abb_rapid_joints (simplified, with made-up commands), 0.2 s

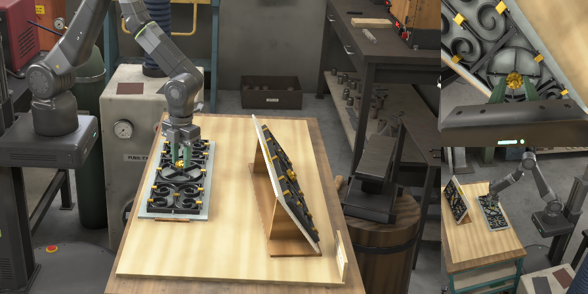R joints 21 44 87 0 48 104, 504 -243 64, 0 0 -100, 81 -58 0, 34. Torso joints 501. Base. Camera 664 -1749 858, -3 90 -44, 100 4 3
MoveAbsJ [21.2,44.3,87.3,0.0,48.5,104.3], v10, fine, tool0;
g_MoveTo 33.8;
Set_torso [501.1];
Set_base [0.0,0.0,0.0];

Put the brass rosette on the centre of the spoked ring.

MoveAbsJ [21.2,44.7,87.4,0.0,48.0,104.3], v30, fine, tool0;
g_MoveTo 21.0;
Set_base [0.0,0.1,0.0];
